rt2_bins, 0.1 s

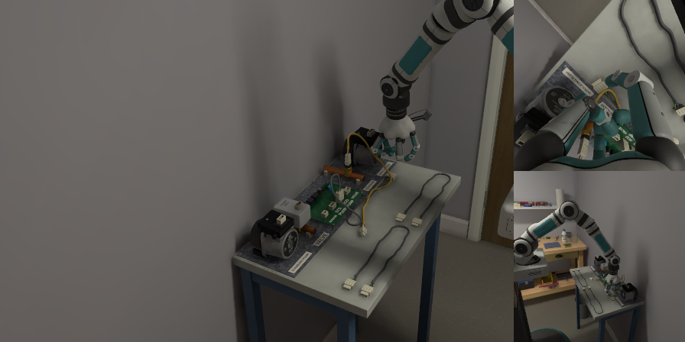R 565 -245 77, -2 -10 -99, 12 99 -10, 39, tips 0 28 100, 27 -9 146, 16 22 108, -16 22 108, -27 -9 146. Base. Camera -16 1241 1010, 52 -68 -52, -82 -56 -9

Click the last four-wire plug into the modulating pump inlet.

0 125 129 136 118 128 132 192 128 128 128 128 128 128 128 128 128 128 128 128 128 128 128 128 128 128
